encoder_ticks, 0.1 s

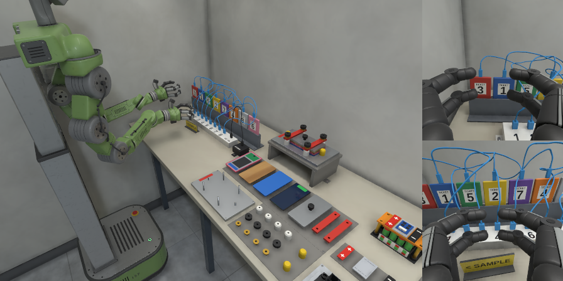R joints -38 -24 38 82 94 47 -28, 581 -11 927, 99 -2 -10, -3 -100 -2, 15, tips 19 -16 130, 18 15 131, -18 15 130, -18 -15 130. L joints -4 -33 40 93 119 6 -33, 600 180 1011, 99 1 13, 1 -100 0, 45, tips 18 30 131, 18 -31 131, -18 -30 131, -18 30 131. Torso joints 680. Base. Camera -39 -1176 1557, 45 71 -54, 83 -56 -5
1621,1779,2477,2981,3117,2586,1733,15,19,-16,130,18,15,131,-18,15,130,-18,-15,130,2003,1670,2503,3108,3405,2113,1676,45,18,30,131,18,-31,131,-18,-30,131,-18,30,131,680,0,0,2048

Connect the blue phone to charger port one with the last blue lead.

done
